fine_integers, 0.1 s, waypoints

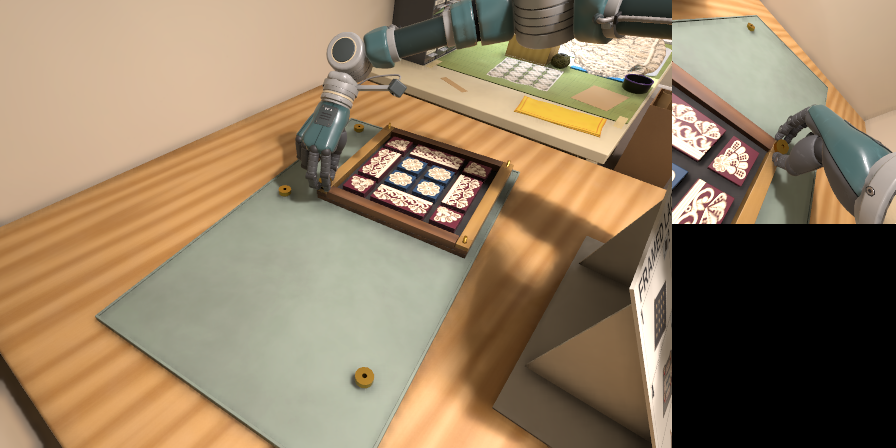R 631 -227 50, 1 4 -100, 12 99 4, 19, tips 15 30 125, 24 62 126, 6 66 126, -9 40 65, -21 39 59. Base. Camera 407 396 522, 23 -71 -66, -94 -34 3
63084,-22671,5030,1921,31310,672,1892,1499,3014,12469,2439,6207,12612,632,6606,12574,-949,4013,6546,-2139,3902,5948,0,0,0

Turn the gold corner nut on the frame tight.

63062,-22772,5003,2875,31235,684,380,1599,3614,12269,2339,5807,12412,632,6106,12374,-951,4024,6529,-2139,3902,5848,-2,-1,-2
